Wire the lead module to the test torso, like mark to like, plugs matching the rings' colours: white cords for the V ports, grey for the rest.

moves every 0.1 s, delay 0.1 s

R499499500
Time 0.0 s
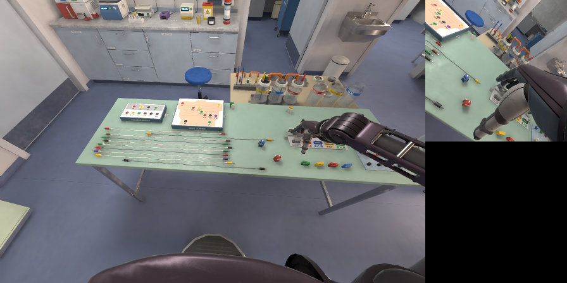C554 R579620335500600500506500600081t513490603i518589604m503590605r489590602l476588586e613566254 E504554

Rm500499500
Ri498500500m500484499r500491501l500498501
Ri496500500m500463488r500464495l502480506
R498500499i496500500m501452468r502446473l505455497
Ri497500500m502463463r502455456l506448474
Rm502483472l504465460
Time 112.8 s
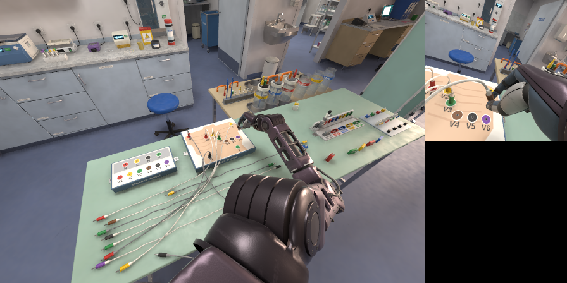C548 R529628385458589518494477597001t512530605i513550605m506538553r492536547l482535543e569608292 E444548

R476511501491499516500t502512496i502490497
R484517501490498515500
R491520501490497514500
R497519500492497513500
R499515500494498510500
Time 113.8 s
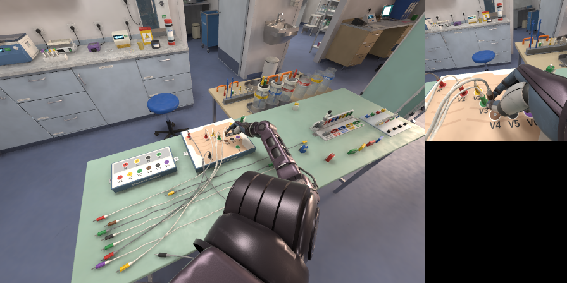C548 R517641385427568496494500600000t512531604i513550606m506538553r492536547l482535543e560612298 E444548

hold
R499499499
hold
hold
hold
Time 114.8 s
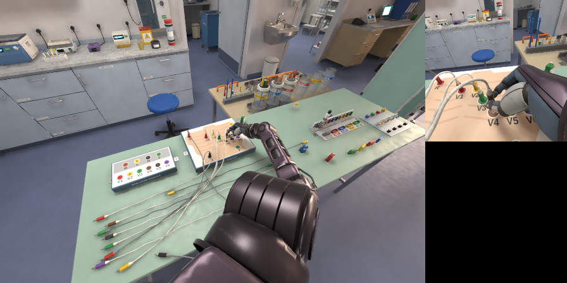C548 R518644385427569495494500600001t513531604i513550605m506538553r492536547l482535543e559613297 E444548

R499506499
R499504499
R499503499
R499503499
hold
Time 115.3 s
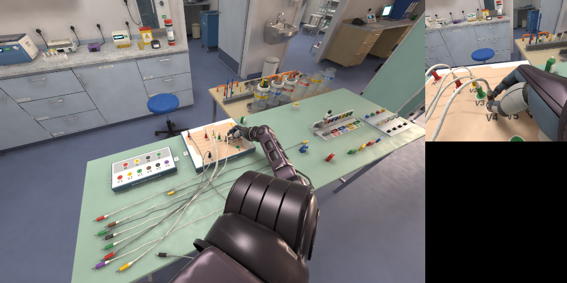C548 R518647385427569496494500600001t513531604i513550605m506538553r492536547l482535543e558614297 E444548

hold
R499500500
hold
hold
hold
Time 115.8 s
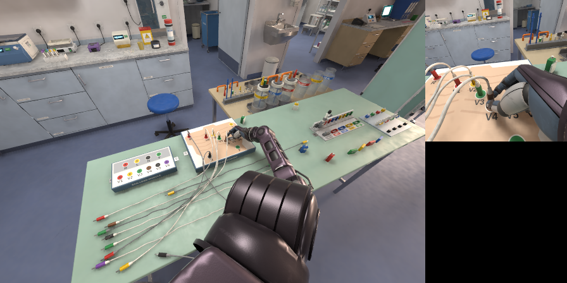C548 R518648385427569496494500600001t513531604i513550605m506538553r492536547l482535543e558614298 E444548

R499503499
R499506499
R499507499
R499507499t500513496i502487496
Rt499515495i502485495
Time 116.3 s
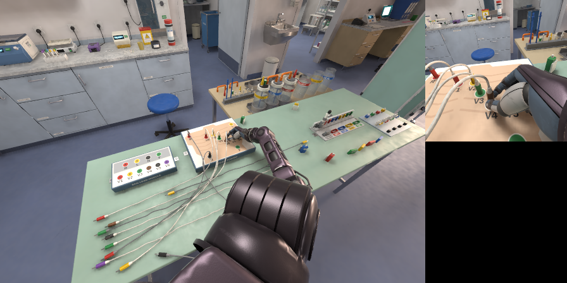C548 R518649385427569496494500600000t515531604i514550605m506538553r492536547l482535543e557615298 E444548

Rt499517493i503483493
Rt499519492i503481492
R498503500t499521491i503479491
Rt499522490i501478490
hold
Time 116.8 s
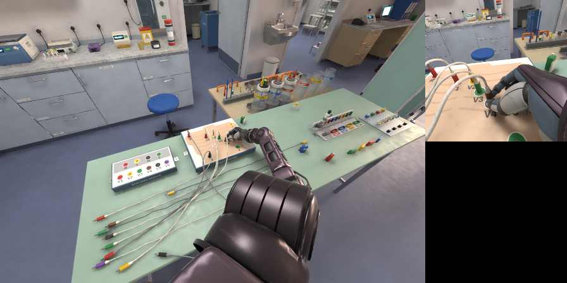C548 R518650386427568496494500600000t515532604i515550605m506538552r492536547l482535543e556615298 E444548

hold
hold
R499501499
Rt500518492i503482492
R498500500t500506498i501494498
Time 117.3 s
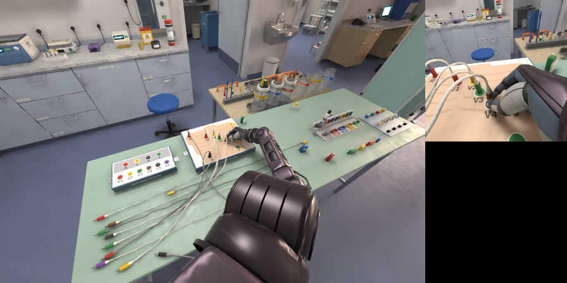C548 R518650386427569496494500600000t514532604i513550605m506538552r492536547l482535543e557615298 E444548

Rt500499500i499501500
Rt500497500i499503500
Rt500497500i499504500
hold
R499500499t500498500i500501500
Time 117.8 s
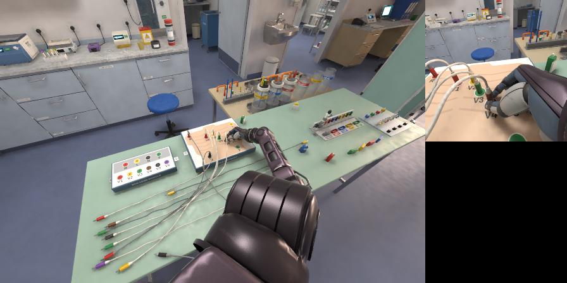C548 R518650385427569496494500600004t514529605i513552605m506538552r492536547l482535543e557615298 E444548

Ri500499500
R499498499500500498500t500498500i500499500m500500502r500500501l500500501
R498493499500500492500t499498500m500500503r500497503l501498503
R496488499501500486500m500499506r500498505l500499503
R495484499501500483500m499499507r500499503l500498505
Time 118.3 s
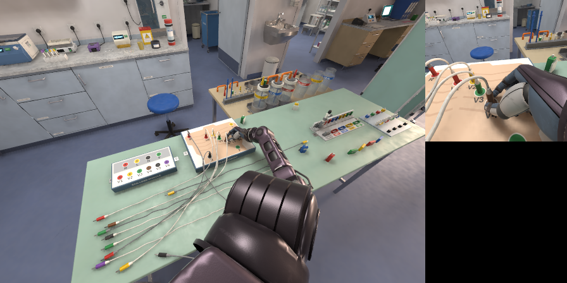C548 R518649385431572495494501600007t514526605i513553605m506538554r492535548l482535544e558614298 E444548

R495484499501500482500r500500502l500499504
R496485500501500482500m500500502r500501503
R496486500501500482500t499505500i500495500m500500502r500500504l501500502
R496488500501500482500
R496491499501499482500t500505500i501494500
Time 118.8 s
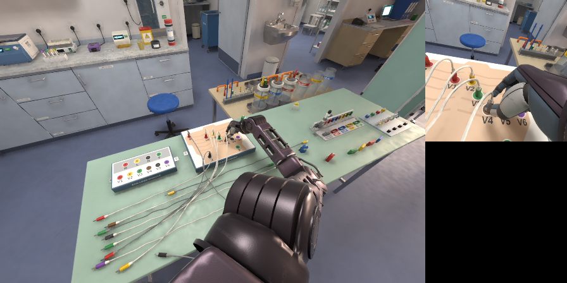C548 R517642385458591497495501600007t513526605i513552606m505537560r492534553l482533549e564607301 E444548

R496494499501499482500t500505500i501494500
R497498499501500484500t500505500i501494500
R498499499501500490500t500505500i501494499
R498501499t500506500i501494499
R499504499t500507499i501493498
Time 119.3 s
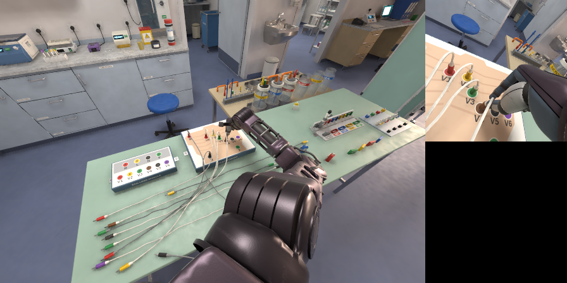C548 R517639385486599499494500600000t513532605i514545606m505537562r492534555l482533550e564602307 E444548

R500507499i501494498
R500512499t501514495i502486495r500500499
R499515499t502523490i504477489m500500497r500500498l500500498
R499516499t503530485i506470484
R500515499r500500498
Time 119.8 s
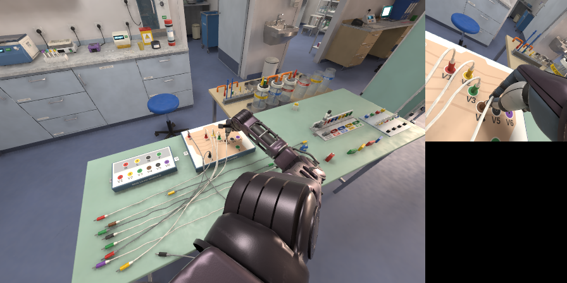C548 R516642386486599500494499600000t513534605i514545606m505537561r492534554l482533549e563603307 E444548

R501515499m500500497r500500498l501500498
Rr500500498
Rt502524489i505476488m500500497r500500498l501500498
Rt501518493i503481492r500500498l500500498
R501513498t501515494i503484494m500500498r500501498
R501507498t501516494i503482493l500501499
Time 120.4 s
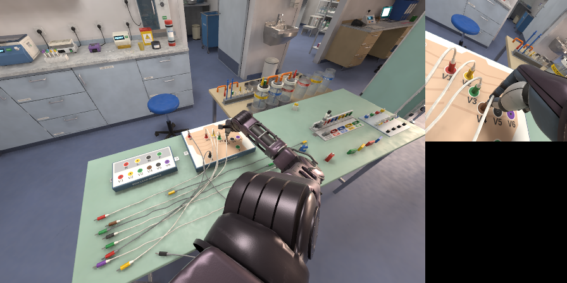C548 R516642387485599501494498600000t513535605i514545606m505537556r492534551l483533546e563604308 E444548

R501502499m500500501l500501500
R501503499t501511496i502489496m500500502r500500501l500500501
Rt500500498i500500499m500500505r500499504
R500504497t500492499i499508499m500500506r500499503l500499504
Rt500492499i499510499
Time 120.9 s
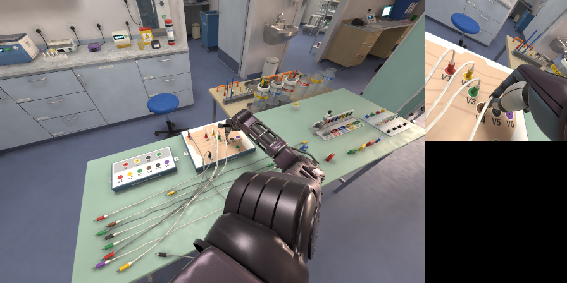C548 R516641386486599500494499600000t513533605i514544606m505537557r492534551l482533546e563603307 E444548

Rt500492499i499512498m500500503r500500502l500500503
Rt500496500i499507499
Rt500499500i500502500l500500501
Ri500499501r500500502
hold
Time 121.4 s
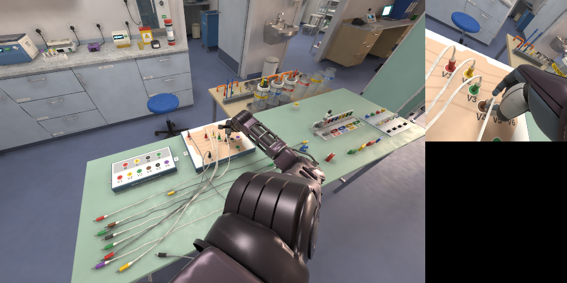C548 R516642385486599499494500600009t513524604i513555604m505537562r492534554l482533550e563603306 E444548

hold
hold
R500498499
R502492500
R504484500500500499500
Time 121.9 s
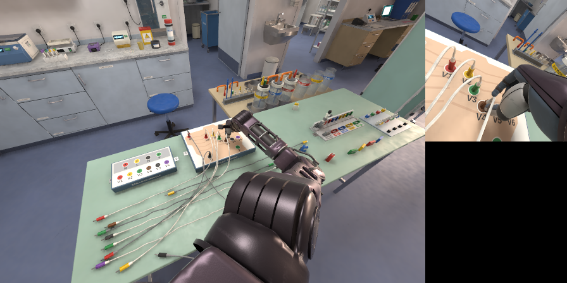C548 R517642385486599499494500600008t513525604i513554605m505537562r492534556l482533550e563603306 E444548

R503476499502499496500e508487504
R505471498505498493500
R518473496507496490500
R533481492508495487500
R542491488508494485500
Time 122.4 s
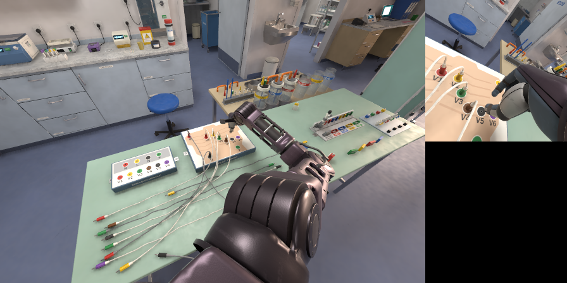C548 R522630385495600505491494599008t513525604i513554605m505537562r492534556l482533550e568598306 E444548

R545497483508494484500
R543500478507493484500
R541501474506493483500e518500460
R539504470505494483500e512506457
R536509468504494483500e505513454
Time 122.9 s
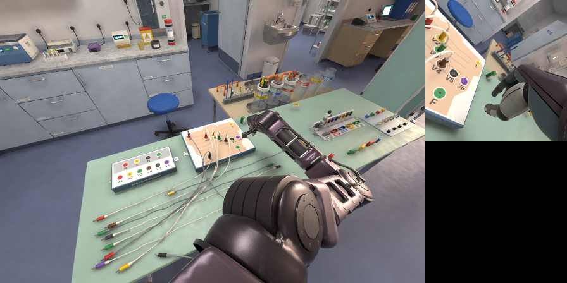C548 R546628376522595520476486596008t513525604i513554605m505537562r492534556l482533550e579597289 E444548

R531519469502494482500e496519455
R525529471501495482500e490520459
R518536473501496482500
R512538476500497482500
R508534480500498483500
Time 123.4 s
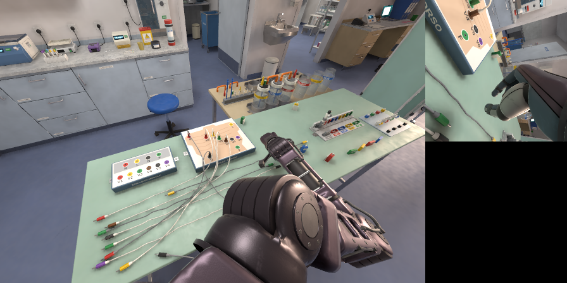C548 R563639360549583528462491592008t513525604i513554605m505537562r492534556l482533550e577606265 E444548

R506528485500498485500
R503516491499499491500
hold
hold
hold
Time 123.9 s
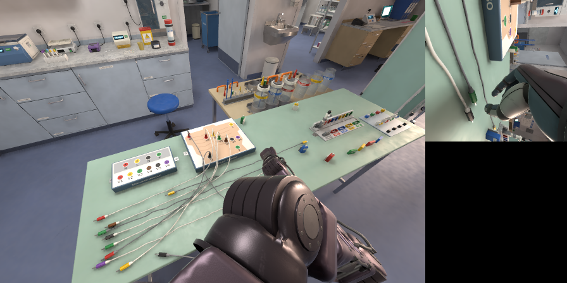C548 R567651354564571529459500591008t513525604i513554605m505537562r492534556l482533550e572610258 E444548

R500512500500501500500
R502523501500503500500t500504499i500496499m500500499r500500499
R501523501t500502500i500498500m500499500r499500500
R499516500t500503499i500497499r500500499
R499508499t501507498i501494498m500500498r500500498l501500498
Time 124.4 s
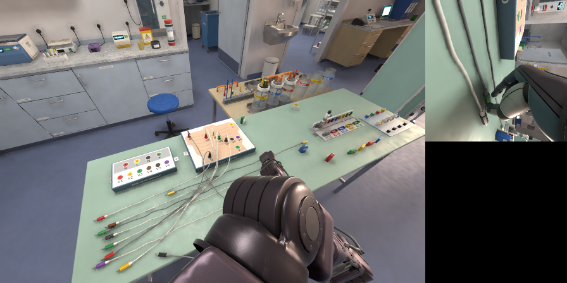C548 R568659354565571527461500592005t513527604i513552605m505536562r492534555l482533550e569614258 E444548

Rt500501500i500499500m500501500r500501500l501500500
Rt501504499i501496499m500500499r500500499l500500499
Rt501506499i501492498m500500497r500500498l500500498
Rt501507498m500500497
R499500500t501507498r500500498
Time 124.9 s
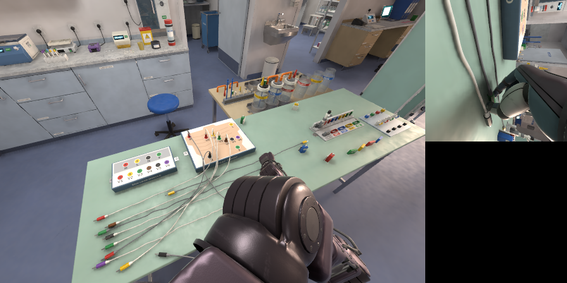C548 R568660354565571527461500592002t513529603i513550604m505537560r492534553l482533548e568615258 E444548

R499495500t501508498i501492498m500500497r500500498l501501498
R499488500r500500498
R499480500t501504499i501495499r500500498l501501498
R499477500t500502499i500498499m500500498r500501498l500500498
R498484500l499501499
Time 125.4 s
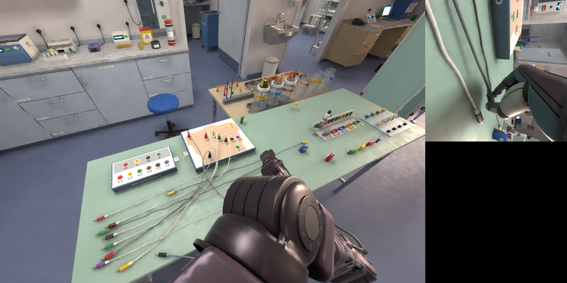C548 R568654354565571527461500592002t513529604i513549605m506537556r492534550l483534545e570613258 E444548

R498494499m500501500
Rm500500501r499501501l500500501
hold
R499499500t500505499i501495499
R499494502501499505500t500508498i501492498m500500499r500500499
R498487504502498511500m500500498r500501498l500501498
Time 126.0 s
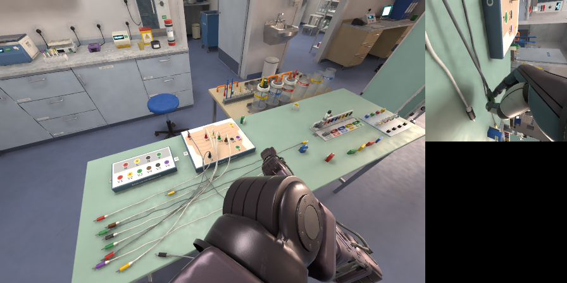C548 R568651354565571527461500592002t513529604i513550605m506537556r491535550l482534545e571611258 E444548

R497483506502498515500i501492497
R496480507503498517500t501508498i501491497m500501498r500501498
R495477508503498518500e513485503
R494475509502499518500t501509497i501492497l500500499e508490504
R493475510501500518500e502498505
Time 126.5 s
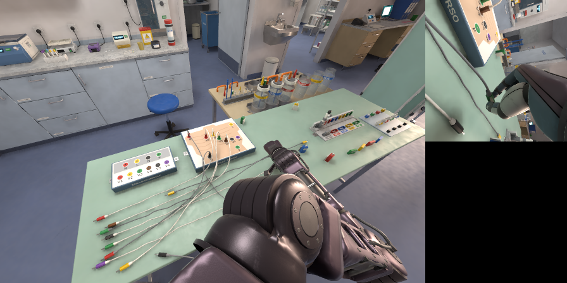C548 R566642357542585532460485590002t512529604i513549605m506538554r491536548l482535543e578604259 E444548

R492476511501501519500e497505507
R490478512501501519500e495508510
R487482513500502518500e497505514
R483486514499502518500e498503517
R481491515498503518500
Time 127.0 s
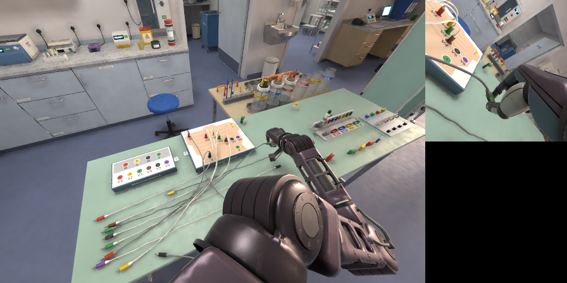C548 R560631364511594533469471591002t513529604i513549605m506538553r491536548l481535543e577605264 E444548

R480494515497503518500
R478498514496503517500
R477500513495503517500
R476500512495503517500
R476500510494502517500e495502517
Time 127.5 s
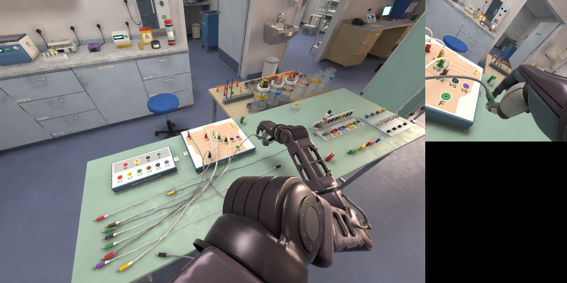C548 R549628371481594527484470594002t512529604i513549605m506538553r491536548l481535543e574608274 E444548

R475500508493502517500e496500516
R475502505492501516500e493503514
R476504503491501516500
R481510502491500516500
R487515502491499515500
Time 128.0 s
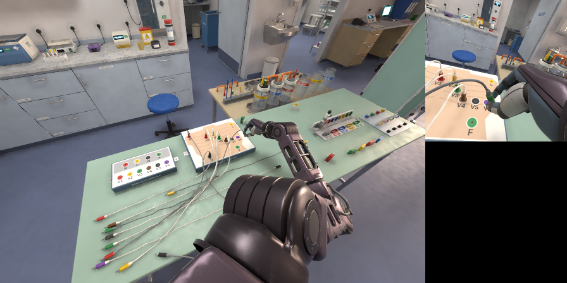C548 R535629375453587515496481598002t512529604i513549605m506538553r491536548l481535543e570610281 E444548

R493518502490498515500
R498517501490498515500
R500515500491498513500
R499513500493498510500
R499510500
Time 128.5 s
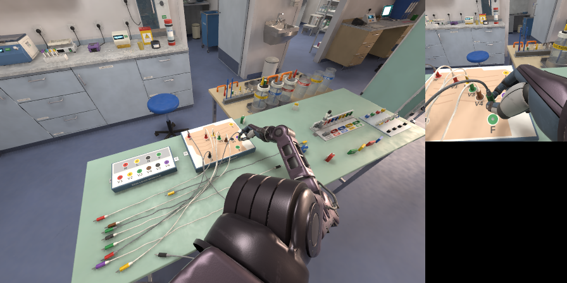C548 R531637375430572499496497600002t512529604i513549605m506538553r491536548l481535543e566613286 E444548

R499508500499499501500
hold
hold
hold
R499507499500500501500
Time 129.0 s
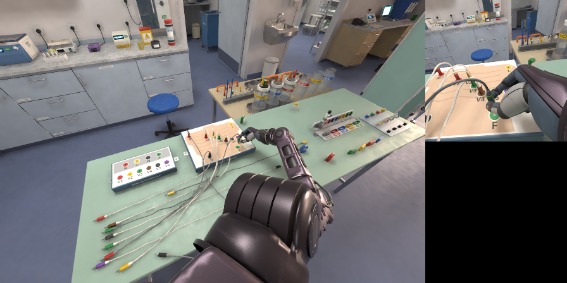C548 R531641375427568495494500600002t512529604i513549605m506538553r491536548l481535543e565613287 E444548

R498514499499500502500
R498514500
R498510500
R499507499
R499505499
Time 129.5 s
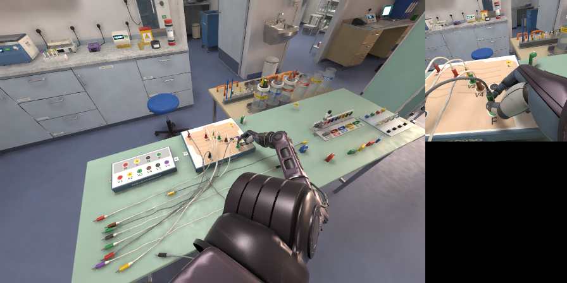C548 R531646375426567495494501600002t513529604i513549605m506538553r491536548l481535543e563615288 E444548

R499503499
R499502500
R499502500
Rt501510497i501491497m500500499r500500499
Rt501512496i502489496
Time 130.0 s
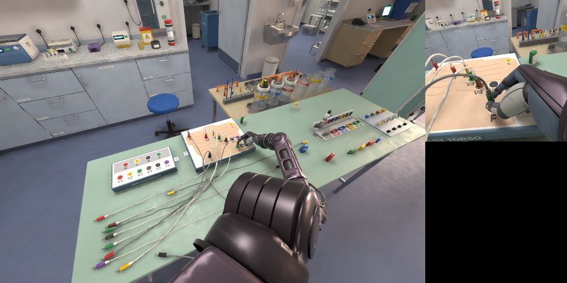C548 R531648375426567495494501600002t513529604i513549605m506538553r491536548l481535543e562616288 E444548

Rt501514495i502487495
Rt501517494i503484493
R499502499t501519493i503482492
R499503499t502519492i504481491
Rt501519492i502480491
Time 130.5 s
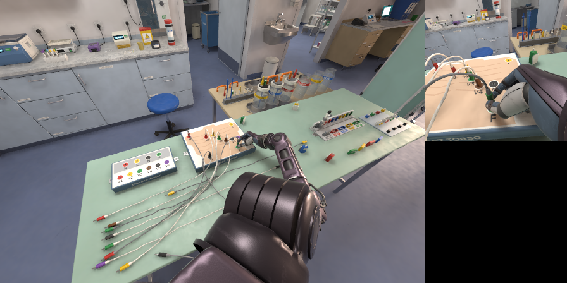C548 R531648375426567495494501600000t514530604i515549605m506538553r491536547l481535543e562616288 E444548

hold
R498502500500500500500
hold
hold
R499503500
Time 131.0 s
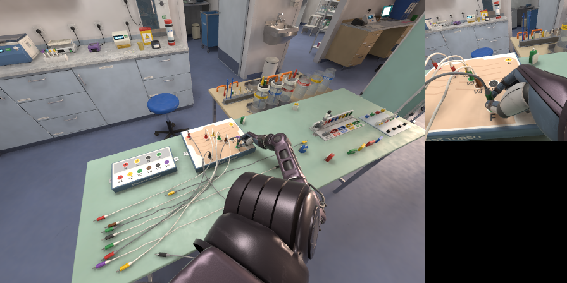C548 R531648375425566495494501600000t514530604i515549605m506538553r491536547l481535543e562616288 E444548

R499505500
R499507499
R498507499
hold
hold
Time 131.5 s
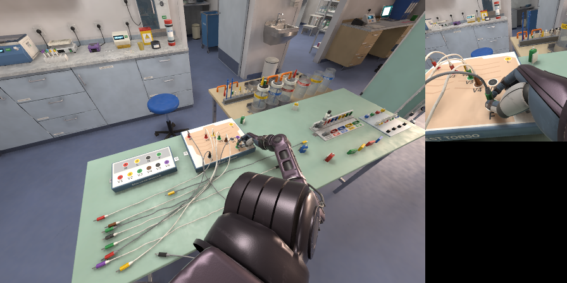C548 R531650376425566495494501600000t515530604i515549605m506538553r491536547l481535543e561616289 E444548

R498502500t501521491i503479490
R498501500t500517493i501483492
R498501500t500506498i501494498
Rt500499500i501501500
Rt500498500i498503500
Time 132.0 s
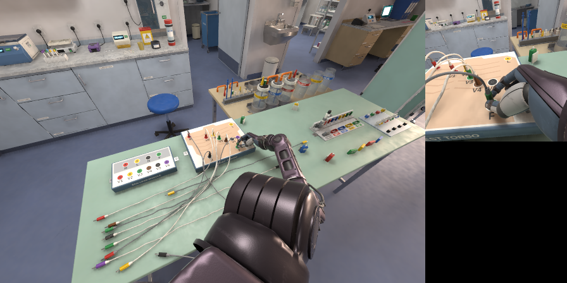C548 R531650375425566495494501600001t515530604i518548605m506538553r491536547l481535543e561616288 E444548

Ri499502500
hold
R498498499500500499500
R498493499501500492500
R497487499501500485500
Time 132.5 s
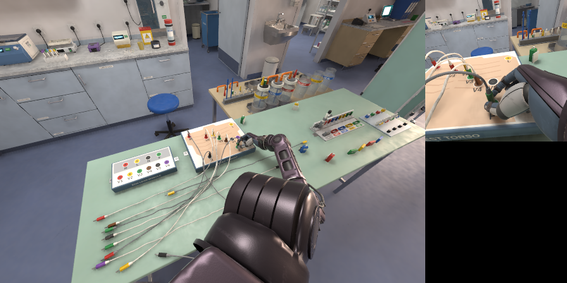C548 R531650375426567495494501600005t515527604i515551605m506538553r491536547l481535543e562616288 E444548

R497484499501500482500
R497485499501500481500
R496485499501500482500
R496486499501500482500t498503500i498497500m499499510r500498509l501498508
R496488499502500481500
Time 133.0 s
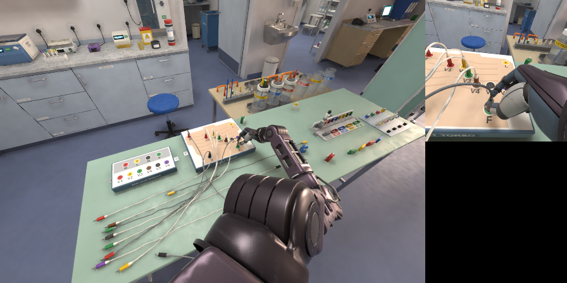C548 R531643375450587496495501600005t515528604i515551605m506538553r491536547l481535543e569610288 E444548

R496492499502500481500i498497500
R496495499501500481500t499503500i500496500m500500503l500500502
R496497500501500482500i500496500
R497500500500500489500t500503500i501496500
R498501500t500503501i501496500
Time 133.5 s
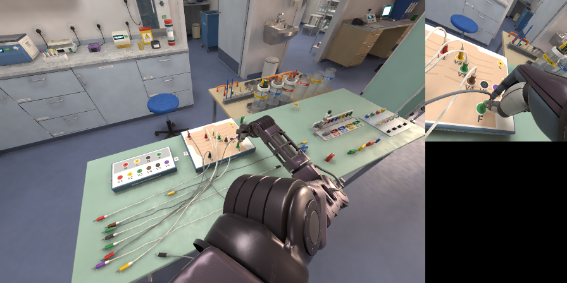C548 R531640375483599499495500600000t513532604i514547605m505537562r492534556l482533550e571605293 E444548

R499504499i501496500
R499508499t500504500i501495499
R499511499t500507499i501495498
R499513499t500507499i500498499
R500515499t501513495i501490496m500500499r500500499l500500499
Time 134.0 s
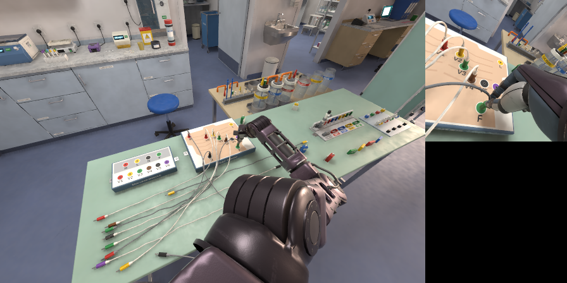C548 R530641376486599500495500600000t513533605i515543605m505537563r492534556l482533550e570605294 E444548

R500517499t501515494i502485494m500500497r500500497l501500498
R499514499t501513494i502486495
Rt502516494i503487495m500500497l501500498
Rt502517493i502486494m500500497r500500498l500500498
R500513498t503519493i503485493r500500498
